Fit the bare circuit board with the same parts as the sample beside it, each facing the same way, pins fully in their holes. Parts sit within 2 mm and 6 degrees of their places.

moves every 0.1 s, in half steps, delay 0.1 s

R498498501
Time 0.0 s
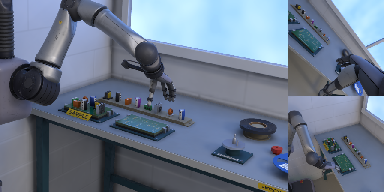C518 R519627628500600500565500576081t513490603i518589604m503590605r489590602e446556642

Rm500499500
Ri498500500m500484499r500491501
Ri496500500m500463488r500464495
Ri496500500m501452468r502446473
Ri497500500m502463463r502455456
Rm502482471r502478459
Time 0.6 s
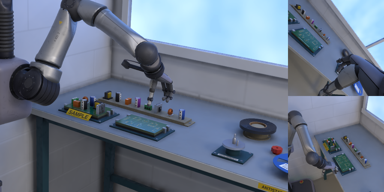C518 R519627628500600500565500576063t513490603i514589604m504541579r491538580e446556642

Rm501495487r501496477
Rm500498494
Rm500500496r500500497
R498494501
R498480501e500482500
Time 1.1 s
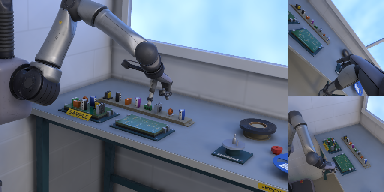C518 R519627628500600500565500576061t513489603i513589604m505536564r492534556e446556642

R498462501e500464500
R497444500e498448501
R496434501e497442500
R497432500e497442500
R498436501e497442500
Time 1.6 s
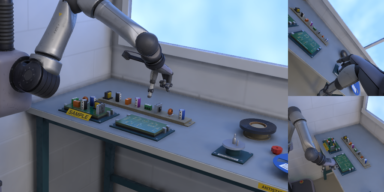C518 R519616628500600500565500576061t513489603i513589604m505537563r491534556e445547642

R498442501e500444500
R498448501e503444500
R497462502e504450499
hold
hold
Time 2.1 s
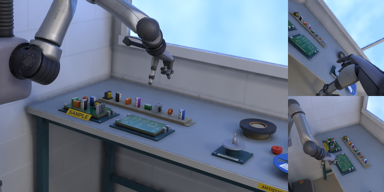C518 R519607628500600500565500576061t513489603i513589604m505537563r491534556e446537642

hold
hold
hold
B499499504
B498497512
B497495522
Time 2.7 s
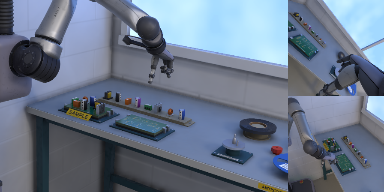C518 R519607630500600500564500577061t513489603i513589604m505537563r491534556e446536642

B497493531
B495491540
B494488548
B493486555
B493485562
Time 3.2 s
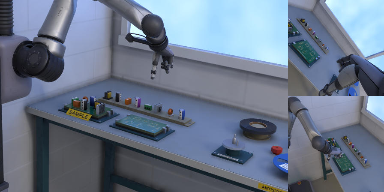C518 R519607646500600500551500586061t513489603i513589604m505537563r491534556e445536647

B492484568
B491483573
B491481577
B491480580
B491480582
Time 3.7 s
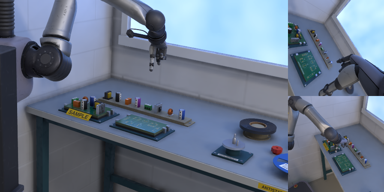C518 R514607673500600500525500597061t513489603i513589604m505537563r491534556e443536654

B490480582
B490480582
B491481581
B492482578
B492482574
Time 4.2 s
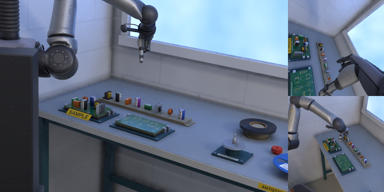C518 R500607701500600500495500600061t513489603i513589604m505537563r491534556e438536661

B491483569
B492485563
B493487557
B494488550
B495490542
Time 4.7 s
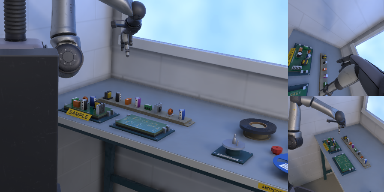C518 R484607718500600500472500596061t513489603i513589604m505537563r491534556e433536665

B496492533
B497494524
B498497514
R499498498
hold
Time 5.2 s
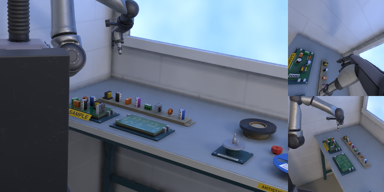C518 R478607723500600500465500594061t513489603i513589604m505537563r491534556e431536666

hold
hold
R498524501t500505501i500496501
R496552505500498500500t500512501i500489501
R491590524500490500500i500488501
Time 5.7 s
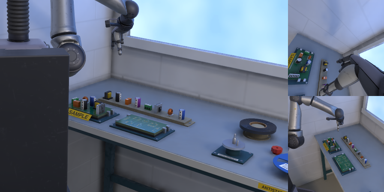C518 R478610723500600500465500594054t513494604i513584605m505537563r491534556e432537667

R489618548500480500500t500513500i500487500
R484630575500470500500t500512500i500487500
R480628596500464500500t500513500i500488500
R476620611502458499500t500509500m500500499r500500499
R474614618502454499500t500502500i500498500r501500500
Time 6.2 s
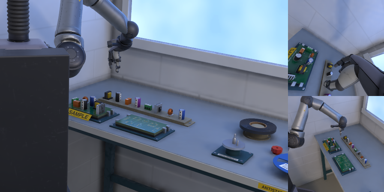C518 R476634738500600499448501585026t513512604i513565605m505537563r491534555e442548683

R472608622503452500500t500502500i500499500r501500500
R473604623503452500500t500505499i500493499r501500500
R475598619503454500500t501516497i501482496m500500498r500500498
R476588608503458500500t500503500i500497500m500500501r499500500
R481568584502466499500t499497501i499506501m500500501
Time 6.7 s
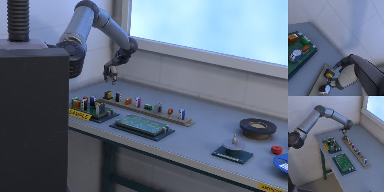C518 R471655762500600499423500564010t513523603i514553603m505537561r492534554e452574699

R486548558502476499500t499492501
R490528533502486499500
R493516518501492502500t500498500
hold
hold
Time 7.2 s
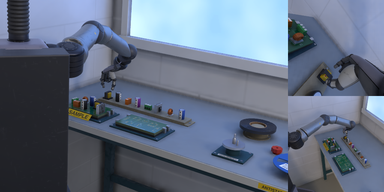C518 R469662770500600500417500555023t512515604i512564605m505537562r491534555e456588702

hold
R499498498
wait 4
R498496497
hold
hold
R498496497
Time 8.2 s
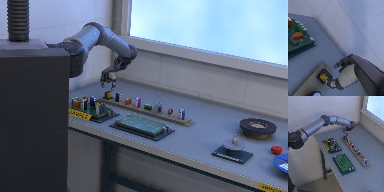C518 R469662771499600500417500555023t512515604i512564605m505537562r491534555e456589702

hold
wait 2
R498508497
R500520497502500499500
R500530497
R500534497t500505500i500496500
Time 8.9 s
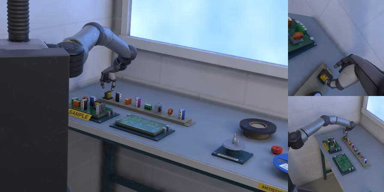C518 R469663770500600500417500555023t512515604i512564605m505537562r491534555e456590702

R500530497i500495500
R500522497t500505500i500495500
R498514497t500504500i500495500
Rt500504500i500495500
Rt500504500i500495500
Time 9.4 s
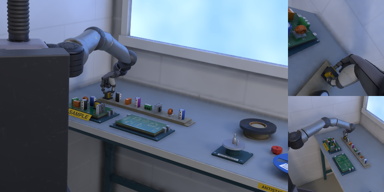C518 R469669770500600500417500555015t512520604i513558605m505537562r491534555e457593702

Rt500499500i500497500
R499498498t501504499i501496499
Rt501508498i501492498m500500498r500500498
Rt502513497i502489497m500500497
R500496497t501512497r500500497
R499486496t501512497i501489497m500500497
R499472496i501489497m500500497r500500498
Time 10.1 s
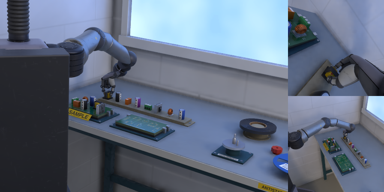C518 R469669770500600500417500555012t513522604i513556605m505537560r491534553e457593702

R505446486500506500500r500500498
R512422473500514500500m500500497r500500498e489412488
R532414443500530500500e486378475
R550420414500546500500m500500498r500501498e487364462
R566438388500560500500m500500498r500501498e491368452
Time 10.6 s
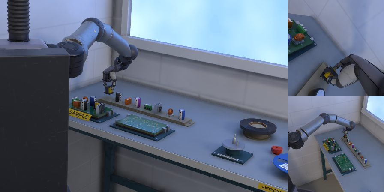C518 R472658766500600501422500563012t513522604i513556605m505537556r491534550e454576699

R573454375499568498500e496382445
R576470368497572500500
R576480365497572500500m500501498r500501498
R576488365498572501500
R577492367498572501500
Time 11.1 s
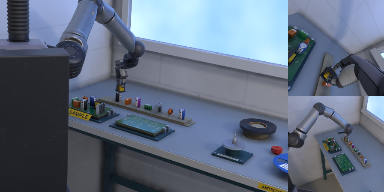C518 R487650742500600501458500591012t513522604i513556605m505538553r491535548e454556689

R577496367500572500500
R577500367500572500500
R577504367499572498500
R577510369497572500500
R577516369497572500500
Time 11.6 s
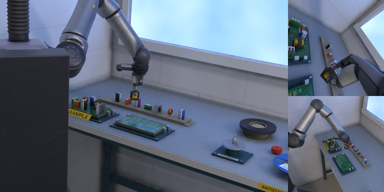C518 R503650716500600501507499600012t513522604i513556605m505538552r491536547e458549682

R575524373498570501500
R569540383500564500500
R560554400500556500500
R540558430499540498500
R523554460
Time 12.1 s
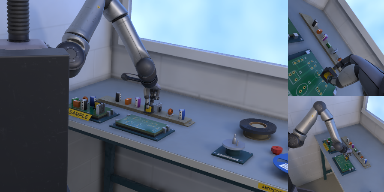C518 R517657693499600501549500587012t513522604i513556605m505538552r491536547e468554682

R508540481499510498500
R502528493
hold
hold
hold
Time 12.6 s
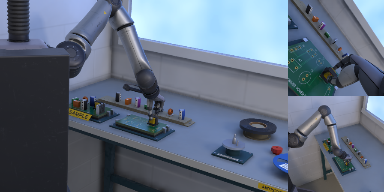C518 R519664690500600500555500584012t513522604i513556605m505538552r491536547e472558684

hold
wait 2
R497498500
hold
hold
R497490500
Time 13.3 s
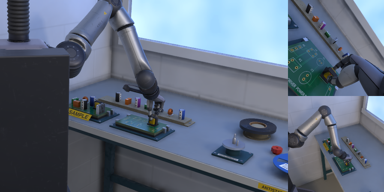C518 R519664690500600500555500584012t513522604i513556605m505538552r491536547e472558684

R497484500
R497484500
hold
R498494501
hold
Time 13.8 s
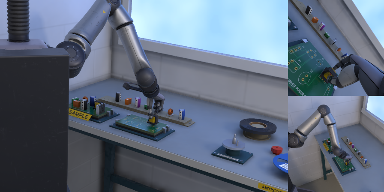C518 R519662690500600500555500584012t513522604i513556605m505538552r491536547e470557683

hold
hold
R497498500
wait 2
R497500500
R499502498
R499504498
R499504498
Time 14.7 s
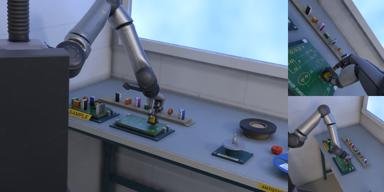C518 R519662690500600500555500584012t513522604i513556605m505538552r491536547e471557683

R497508500
R497510500
R497510500t500511498i502488497
hold
hold
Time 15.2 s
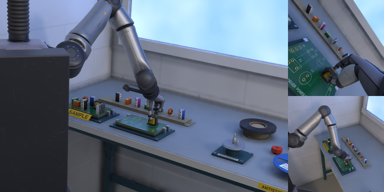C518 R519664690500600500555500584012t512522604i513555605m505538552r491536547e472558684

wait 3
R499500498t500509498i501492498
Rt500503499i500497499
R499502498t500499500i500501500
Rt500498500i500502500
Rt500497500i500503500
Rt500496500i500504500
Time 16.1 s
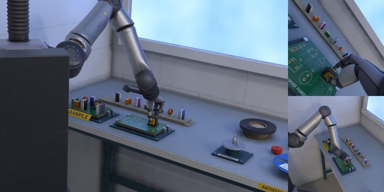C518 R519665690500600500555500584016t512519605i513558605m505538552r491536547e472559684

R497496500t500495500i500506500m500499504r500499504
R497494500t500497500i500504500m500498506r500498505
R497484500t501496500i500505500m500499506r500498507
R496474505m500500506
R490462523r500500504
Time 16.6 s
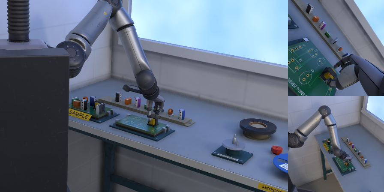C518 R519663690500600500555500584024t513514605i513565605m505536559r491534553e471557684

R479454548t500499500m500500503
R464460585m500500502
R451472617
R442486639
R438496647
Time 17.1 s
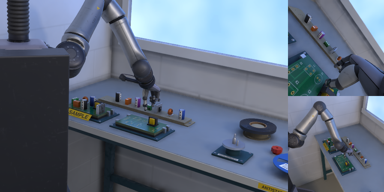C518 R512657707500600500555500584025t513513605i513565605m505537562r491534555e460552684

R438504650
R436510651
R436512651
R437516648
R441516635
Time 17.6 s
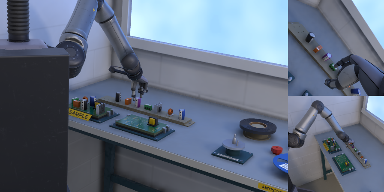C518 R501659737500600499555500584025t513513605i513565605m505537562r491534555e454556689

R448516617
R461514587
R473514561
R485512534
R492510516
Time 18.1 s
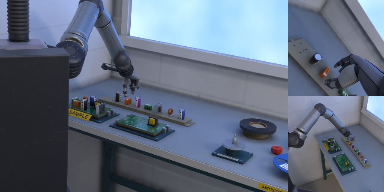C518 R493663754500600499555500583025t513513605i513565605m505537562r491534555e454562693

R495506506
hold
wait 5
R499498496
hold
hold
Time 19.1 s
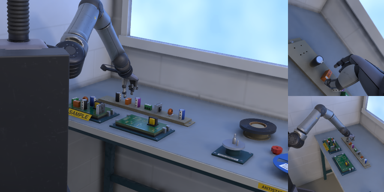C518 R493664755500600500555500584025t513513605i513565605m505537562r491534555e454564694

hold
R500506497
R500516497
R501526494
R499530496t500505500i500495500
R499526496
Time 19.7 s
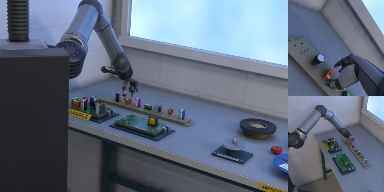C518 R493667755500600500555500584024t513514605i513565605m505537562r491534555e453566696

R499518498t500505500i500495500
R499510498t500505500i500494500
Rt500505500i500495500
Ri500494500
Rt500502499i500497499
